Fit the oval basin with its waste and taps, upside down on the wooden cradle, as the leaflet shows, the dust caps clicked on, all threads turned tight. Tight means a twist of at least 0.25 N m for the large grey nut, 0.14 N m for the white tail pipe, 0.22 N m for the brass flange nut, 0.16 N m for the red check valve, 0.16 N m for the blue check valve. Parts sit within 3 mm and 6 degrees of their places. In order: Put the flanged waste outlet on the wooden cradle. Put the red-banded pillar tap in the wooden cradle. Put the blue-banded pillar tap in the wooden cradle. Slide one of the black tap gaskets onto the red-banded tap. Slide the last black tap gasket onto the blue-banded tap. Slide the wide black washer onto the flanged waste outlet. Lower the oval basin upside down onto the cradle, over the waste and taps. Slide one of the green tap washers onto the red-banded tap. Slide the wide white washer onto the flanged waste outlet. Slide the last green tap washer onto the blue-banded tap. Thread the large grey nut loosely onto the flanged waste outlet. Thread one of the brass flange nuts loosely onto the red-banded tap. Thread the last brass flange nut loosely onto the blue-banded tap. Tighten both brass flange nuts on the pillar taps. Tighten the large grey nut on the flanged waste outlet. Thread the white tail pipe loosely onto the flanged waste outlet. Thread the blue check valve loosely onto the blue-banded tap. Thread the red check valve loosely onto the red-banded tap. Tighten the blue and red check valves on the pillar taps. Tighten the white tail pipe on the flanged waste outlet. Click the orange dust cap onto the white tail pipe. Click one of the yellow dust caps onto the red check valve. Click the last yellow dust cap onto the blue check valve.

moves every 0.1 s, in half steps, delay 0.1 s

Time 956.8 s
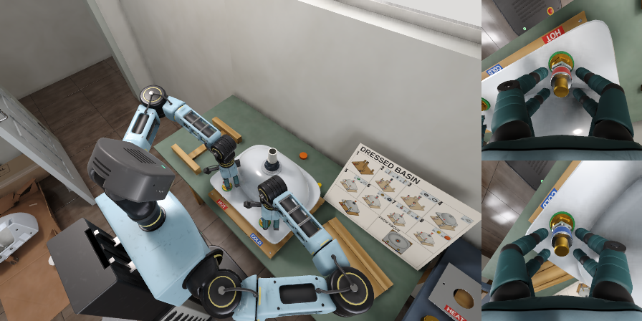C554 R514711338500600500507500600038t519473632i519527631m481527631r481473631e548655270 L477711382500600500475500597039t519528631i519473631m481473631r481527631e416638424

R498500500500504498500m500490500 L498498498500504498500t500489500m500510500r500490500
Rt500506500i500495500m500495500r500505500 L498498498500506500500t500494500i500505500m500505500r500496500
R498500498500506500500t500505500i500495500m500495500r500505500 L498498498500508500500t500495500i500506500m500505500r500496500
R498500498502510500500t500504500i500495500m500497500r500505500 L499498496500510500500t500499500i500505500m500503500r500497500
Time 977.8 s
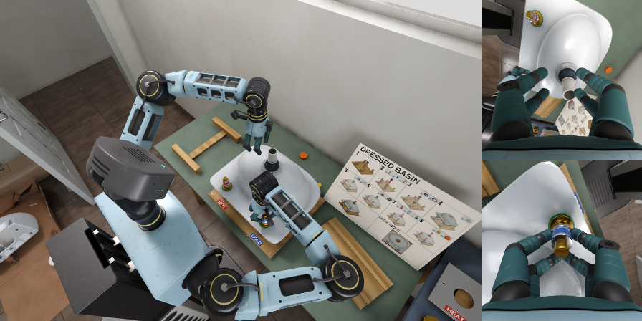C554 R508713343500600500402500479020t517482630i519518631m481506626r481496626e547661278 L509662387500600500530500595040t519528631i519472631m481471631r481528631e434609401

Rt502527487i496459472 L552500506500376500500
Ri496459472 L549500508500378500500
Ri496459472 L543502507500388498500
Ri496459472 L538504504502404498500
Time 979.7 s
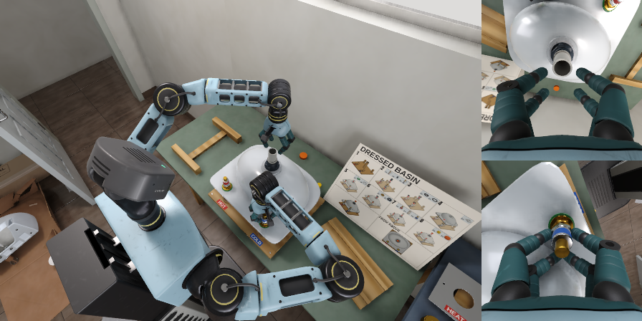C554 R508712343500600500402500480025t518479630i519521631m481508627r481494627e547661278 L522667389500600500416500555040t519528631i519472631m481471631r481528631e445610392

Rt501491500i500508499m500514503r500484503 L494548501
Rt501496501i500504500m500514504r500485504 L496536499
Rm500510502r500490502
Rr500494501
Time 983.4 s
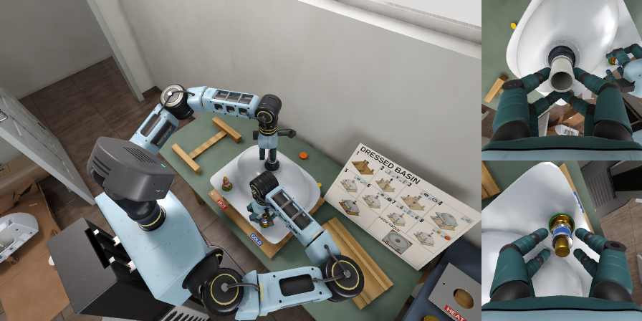C554 R508712344500600500402500480038t519473631i519527631m481527631r481473631e547661278 L515676387500600500471500404025t519520630i519479631m481493627r481505626e442628409

L509500520500646500500
L514500516500646500500
L514500512502638500500t499486495i501523491m500508496r500493496
L511500506502598500500i501522491
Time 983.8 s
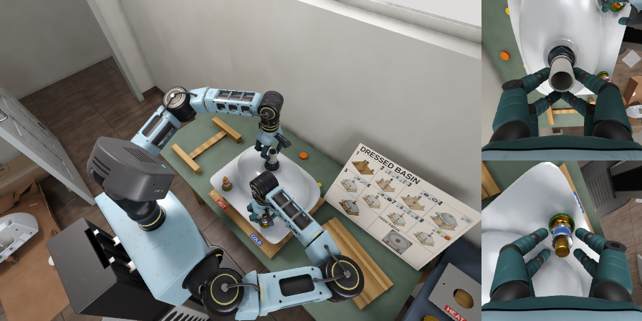C554 R508712344500600500402500480038t519473631i519527631m481527631r481473631e547661278 L518676389500600499410500457025t519520631i519479631m481493627r481505627e444631409

L506500503500554500500i501522492m500507497r500494497
Li501522492
hold
hold
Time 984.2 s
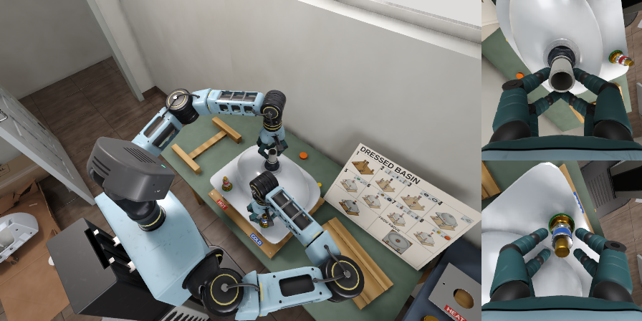C554 R508712343500600500402500480038t519473631i519527631m481527631r481473631e547661278 L519676390500600499402500479025t518520631i519479631m481493627r481505627e445632408

hold
L496500501500498498500t500493498i500511496m500503498r500497498
L496500501500496500500t500499500i500499500m500500499r500500499
L496500501500494500500t500502500i500498500m500498500r500502500
L496500499500486500500t500504500i500496500m500496501r500504501
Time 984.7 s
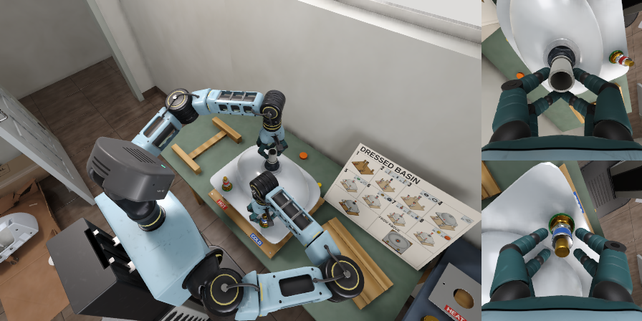C554 R508712343500600500402500480038t519473631i519527631m481527631r481473631e547661278 L518676390500600499403500478028t518522631i519477631m481492627r481506626e445632408

L490500497502450500500t500509500i500492500m500486502r500515503
L485500492502408500500t500509500m500484503r500518503
L480498487500376500500t500504500i500497500m500486503r500516503e487484504
L480498485500362500500m500491502r500511502e488480502
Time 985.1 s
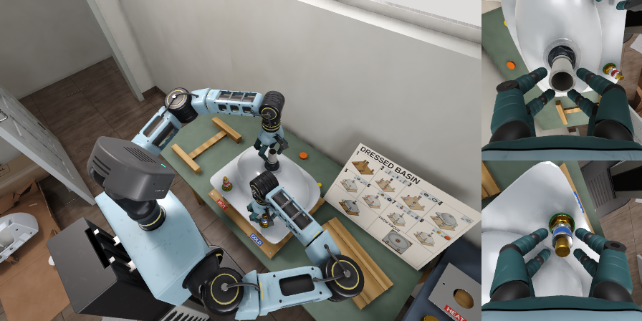C554 R508712344500600500402500480038t519473631i519527631m481527631r481473631e547661278 L517676389500600500420500440044t518530631i519470631m481478630r481522630e443631409

L485498481500358500500t500498500m500494501
L489498480500356500500r500504501
L493498477500356500500
L498498475500356500500
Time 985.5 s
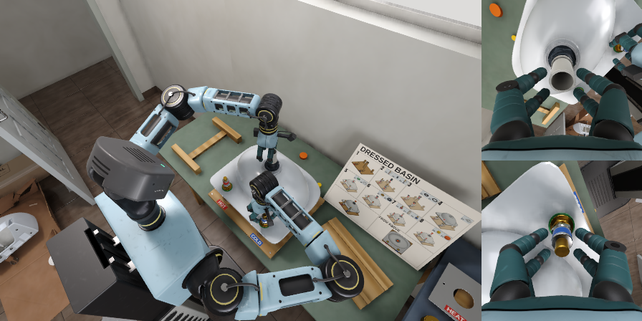C554 R508712344500600500402500480038t519473631i519527631m481527631r481473631e547661278 L515676386500600500490500400041t518528631i519471631m481472631r481528631e442627408

L502498476500356500500
L506500477500356500500e509478481
L511500481500356500500e512478477
L515498484500356500500e514478474
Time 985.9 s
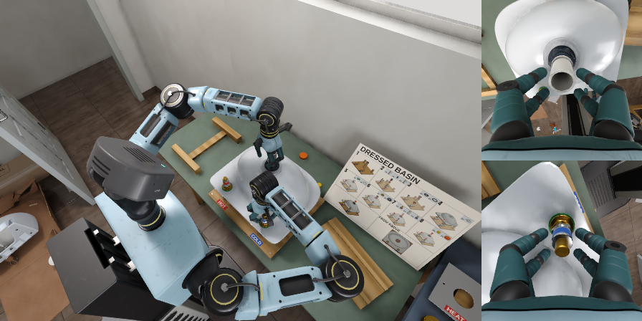C554 R508712344500600500402500480038t519473631i519527631m481527631r481473631e547661278 L516676382499600500567500426041t518528631i519471631m481472631r481528631e443624406

L518498489500356498500
L518498491500356500500
L519498497500356500500
L520498501500358500500
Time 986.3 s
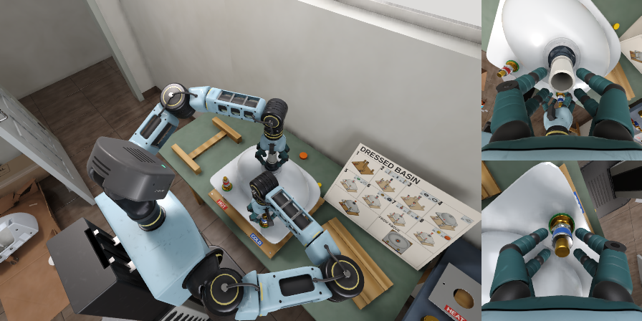C554 R508712344500600500402500480038t519473631i519527631m481527631r481473631e547661278 L519676381500600499600500500041t518528631i519471631m481472631r481528631e446621401

L519500507502358500500
L519500511502356500500
L514498514500356500500e510486477
L509498518500356498500
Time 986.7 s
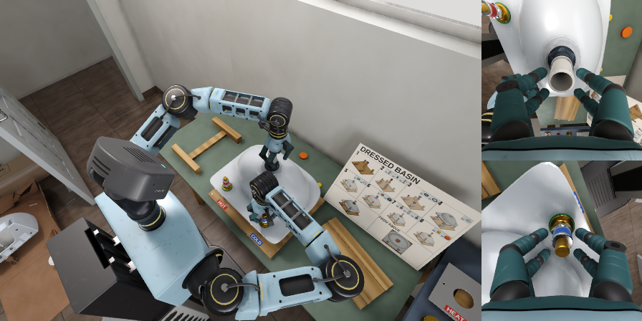C554 R508712344500600500402500480038t519473631i519527631m481527631r481473631e547661278 L523676382499600500567501574041t518528631i519471631m481472631r481528631e448619397

L505498521500356498500
L503498523500356500500
L497498522500356500500
L495498521500358500500
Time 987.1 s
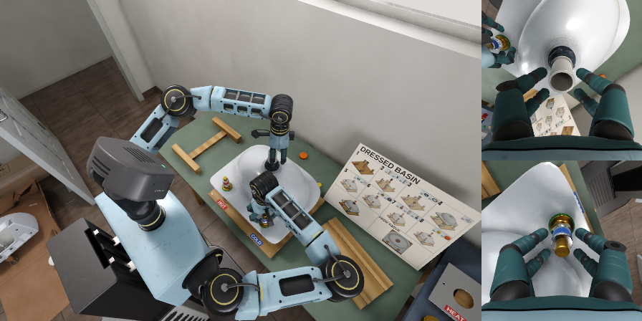C554 R508712344500600500402500480038t519473631i519527631m481527631r481473631e547661278 L524676386500600499490501600041t518528631i519471631m481472631r481528631e448617395

L489500521502358500500
L485498518500364500500
L486500512500402500500
L491498507
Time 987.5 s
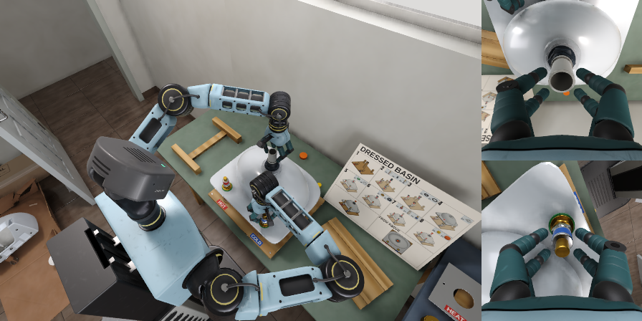C554 R508712343500600500402500480038t519473631i519527631m481527631r481473631e547661278 L523676389500600500424500566041t518528631i519471631m481472631r481528631e446614394

hold
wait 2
L496498499500500500500
hold
L498498498t500489500i500511500m500511500r500489500
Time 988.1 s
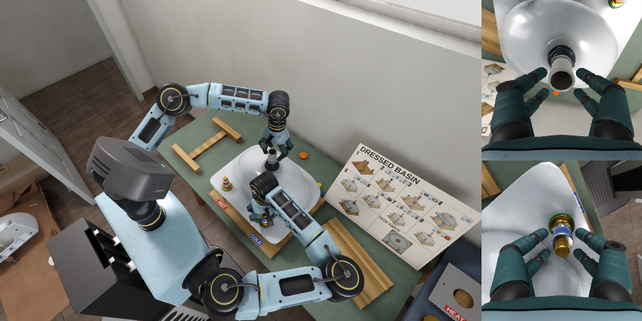C554 R508712344500600500402500480038t519473631i519527631m481527631r481473631e547661278 L522676389500600500419500559041t518528631i519471631m481472631r481528631e446613394

L498498498500502500500t500493499i500511498m500510498r500489498
L498498498500504500500t500497500i500504500m500503500r500496500
L498498498500506500500m500504500r500496500
L498498498500508500500t500489497i500516495m500513496r500486495
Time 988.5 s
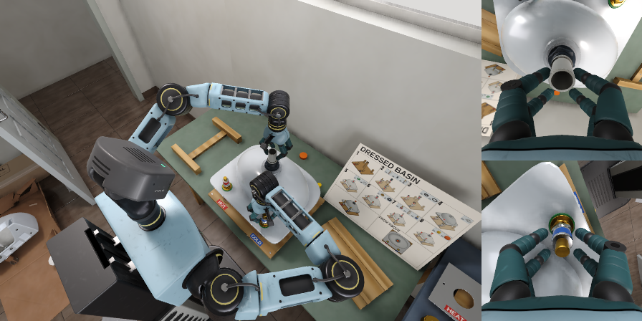C554 R508712344500600500402500480038t519473631i519527631m481527631r481473631e547661278 L523676389500600500420500561030t518523631i519477631m481479630r481520631e446613394

L498498498500512500500t500478492i500532486m500529487r500470486
L501500494500538500500t500471486i500542475m500537477r500463476e507506497
L504498488500578500500t500473487i500540476m500526483r500475483
L507498483500612500500t500474488i500539478m500522487r500479487
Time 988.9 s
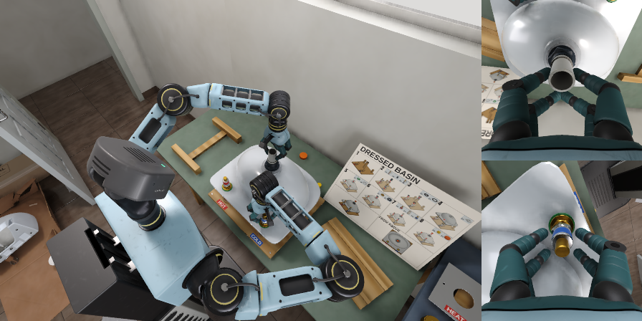C554 R508712344500600500402500480038t519473631i519527631m481527631r481473631e547661278 L523676388500600500434500575024t518520630i519479631m481494625r481504625e447614394

L505498479500632500500t500476490i500537480m500520489r500481489
L502498476500640498500t500477491i500535482m500518490r500483490
L498498475500642498500t500478491i500534483m500517490r500484491
L493498477500642500500t500479492i500532484m500515491r500485491
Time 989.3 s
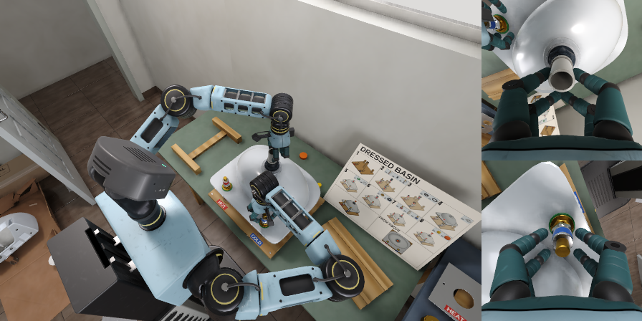C554 R508712344500600500402500480038t519473631i519527631m481527631r481473631e547661278 L524676385500600500506500600025t518520630i519480631m481494626r481505626e448617396

L487498478500642500500t500480492i500531485m500514492r500486492
L485498479500642500500t500481493i500529486m500513493r500487493e498512514
L480498483500642500500i500529487m500512493r500488493e494510515
L478498486500642500500i500528488m500512494r500488494e491510517
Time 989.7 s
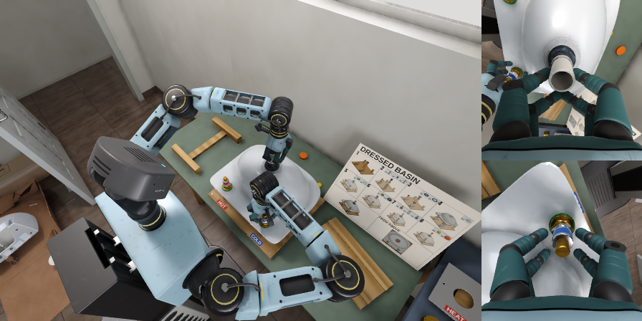C554 R508712344500600500402500480038t519473631i519527631m481527631r481473631e547661278 L523676382500600500577500563025t518521630i519480631m481494626r481505626e447619398

L475498490500642500500t500482494m500511494r500489494
L474498496500644500500
L474498500500644500500
L475498504500644500500t500483494i500526489m500510495r500490495
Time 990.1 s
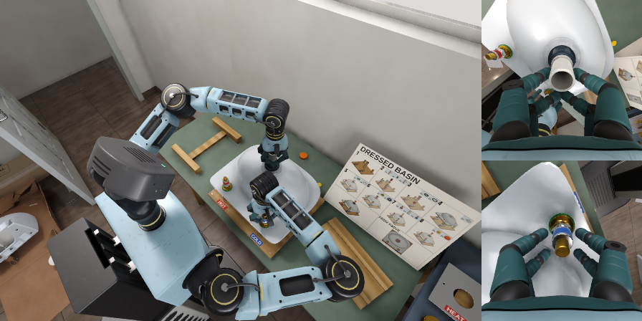C554 R508712344500600500402500480038t519473631i519527631m481527631r481473631e547661278 L519676381500600500599500486025t518521631i519479631m481494627r481505626e445621402

L476500509500642500500m500509495r500491495
L480498513500642500500i500525490r500492496
L483498518500642500500t500484495m500508496e489518519
L487498520500642500500i500524490e494516515
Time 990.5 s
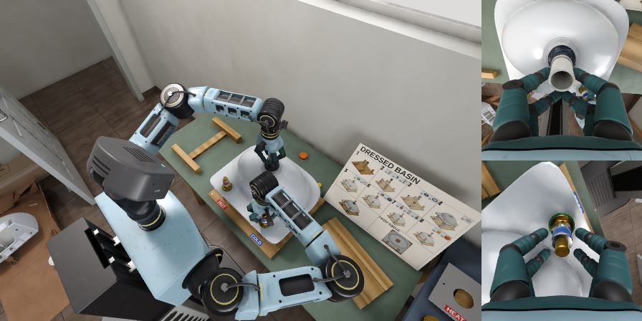C554 R508712344500600500402500480038t519473631i519527631m481527631r481473631e547661278 L516676383500600500557500418025t519521631i519479631m481494627r481505626e443625406

L491500521500642500500t500485495e496518514
L495500521500642500500m500507497r500493497e498520512
L501500522500642500500t500486495i500523491m500506497r500494497e503520509
L505498521500644500500i500522491
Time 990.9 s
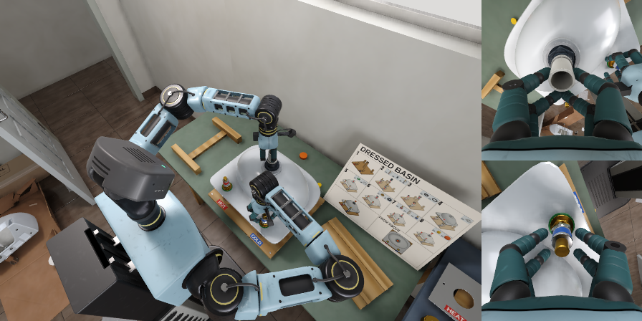C554 R508712344500600500402500480038t519473631i519527631m481527631r481473631e547661278 L515676386500600500479500402025t519521631i519479631m481494627r481506626e442628409

L509498518500644500500r500495497
L514498514500644500500t500487496i500521492m500505498
L516498513500642500500r500495498
L515498508500618500500
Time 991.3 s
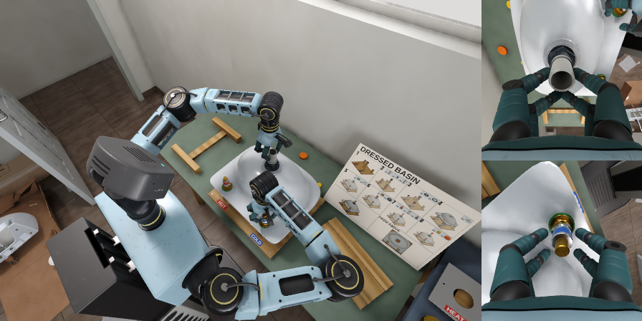C554 R508712344500600500402500480038t519473631i519527631m481527631r481473631e547661278 L517676389500600500413499450026t519521631i519479631m481493627r481506626e444631409

L508498503500574498500
hold
hold
L498498498500502500500t500491497i500514495m500499500r500501500
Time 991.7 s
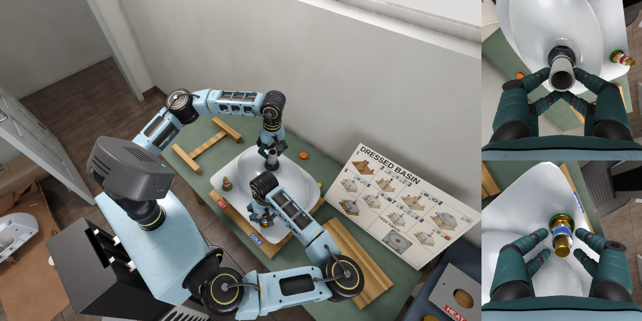C554 R508712344500600500402500480038t519473631i519527631m481527631r481473631e547661278 L519676390500600500402500480026t519521631i519479631m481493627r481506627e445632408

Lt500492498i500512496m500497501r500503501
Lt500494499i500511497m500496502r500505502
Lt500495499i500508498m500497501r500503501
L496498497500498500500t500498500i500503500m500501500r500499500
L496498497500496500500t500501500i500499500m500501499r500498499
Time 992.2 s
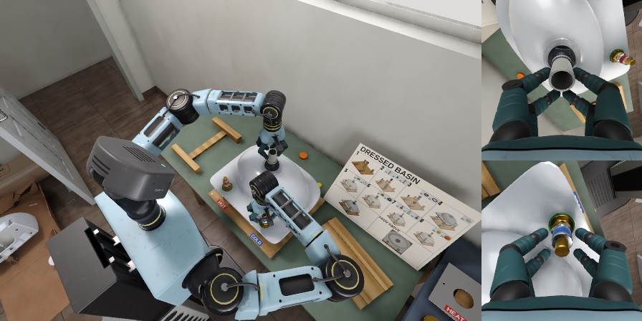C554 R508712344500600500402500480038t519473631i519527631m481527631r481473631e547661278 L519676390500600500402500480027t519521631i519478631m481490629r481510628e445632408

Lt500503499i500497499m500499499r500501499
L496500499500488500500t500505500i500496500m500496500r500504500
L490500497500452500500t500509499i500492499m500485502r500515502
L485500494500410500500t500504500i500496500m500484503r500516503e490486502
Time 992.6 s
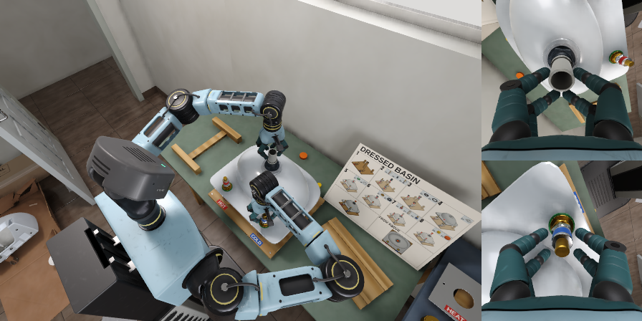C554 R508712344500600500402500480038t519473631i519527631m481527631r481473631e547661278 L518676390500600500403500475035t519525631i519475631m481488628r481511628e445632408

L481498489500378500500m500487502r500514503
L480498485500366500500m500492501r500509502
L483498481500362500500
L487500480500360500500m500497501
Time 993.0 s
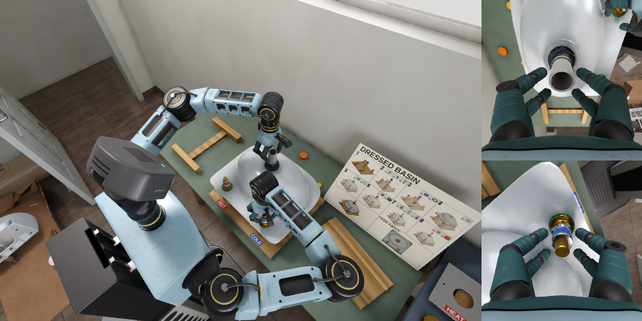C554 R508712344500600500402500480038t519473631i519527631m481527631r481473631e547661278 L516676388500600500440500420041t519529631i519471631m481474630r481526631e442629409

L493498479500360500500r500502500
L497498477500360500500
L502498476500362500500
L504500476500362500500e509478481
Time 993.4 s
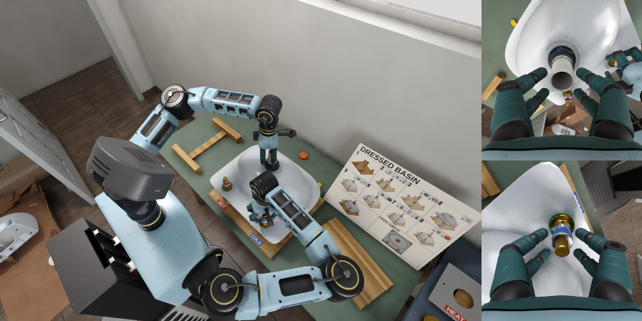C554 R508712344500600500402500480038t519473631i519527631m481527631r481473631e547661278 L515676385500600500516500401041t519528631i519471631m481471631r481528631e442627408

L509500481500360500500
L513498484500360500500
L516498486500360500500
L518498491500360500500
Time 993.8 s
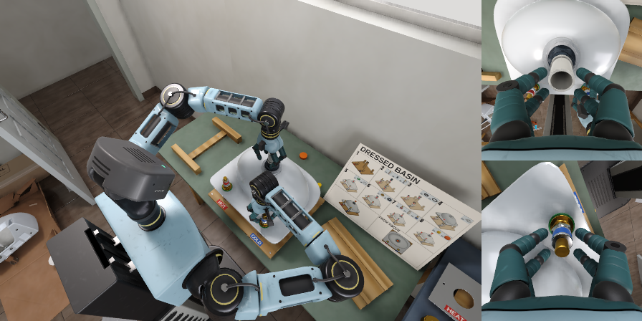C554 R508712344500600500402500480038t519473631i519527631m481527631r481473631e547661278 L517676381500600500582500443041t519528631i519471631m481471631r481529631e444623404

L519500495500362500500
L518500499502362500500
L517498505502362498500e514484474
L517498507502368498500e512484476
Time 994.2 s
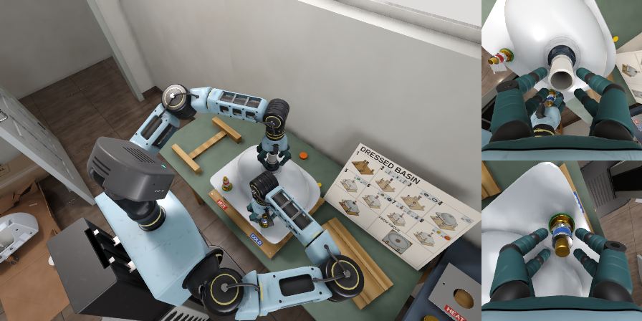C554 R508712344500600500402500480038t519473631i519527631m481527631r481473631e547661278 L521676381499600500598501520041t519528631i519471631m481471631r481529631e447621400

L511498506500404498500e509488481
hold
hold
hold
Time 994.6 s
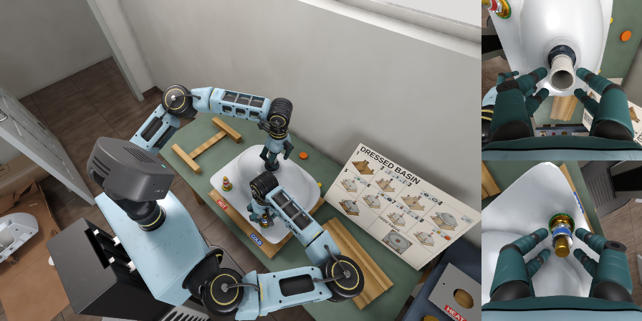C554 R508712343500600500402500480038t519473631i519527631m481527631r481473631e547661278 L523676381500600500576500565041t519528631i519471631m481471631r481529631e448619398

hold
L496498499500500500500
Lt500488500i500512500m500512500r500488500
L496500501500502500500
L498500502500504500500t500489500i500512500m500512500r500488500
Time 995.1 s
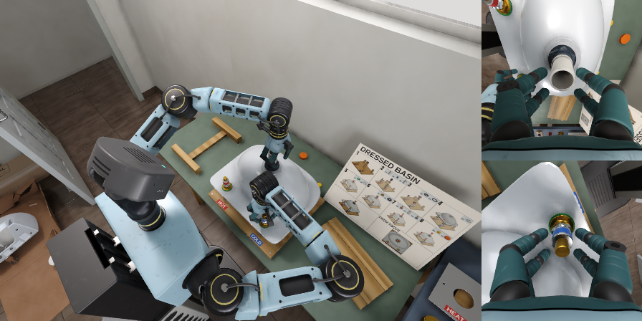C554 R508712344500600500402500480038t519473631i519527631m481527631r481473631e547661278 L523676381500600500575500566031t519523631i519476631m481476631r481524631e447619398

L496500499500506500500t500495498i500509497m500509497r500492497
L496500499500508500500t500484492i500526487m500522488r500479489
L494500499500512500500t500475486i500539476m500532478r500468479
L492500497500536500500m500527482r500473483
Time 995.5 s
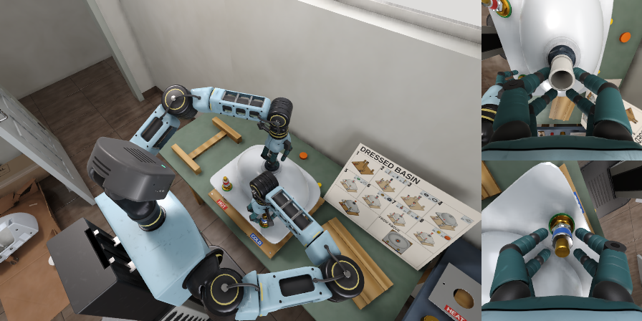C554 R508712343500600500402500480038t519473631i519527631m481527631r481473631e547661278 L523676382500600500577500563025t519521630i519479631m481494626r481507626e448620398

L487498494500572500500t500471486i500542474m500524484r500476484
L481498493500604500500m500523485
L476498496500624500500
L476498500500630498500
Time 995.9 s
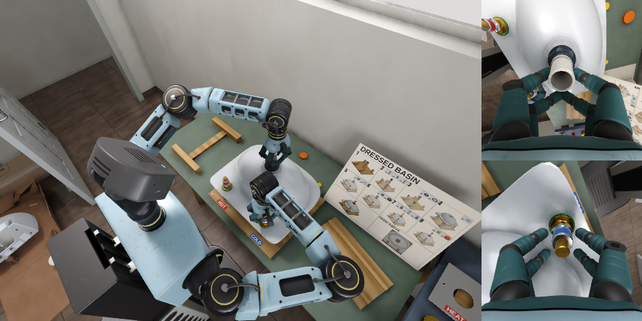C554 R508712343500600500402500480038t519473631i519527631m481527631r481473631e547661278 L521676381499600500597501526024t519520630i519480631m481495625r481505625e446621401

L475498502500632498500
L477498507500632500500
L478498511500632500500e489514521
L481498515500632500500e489514519
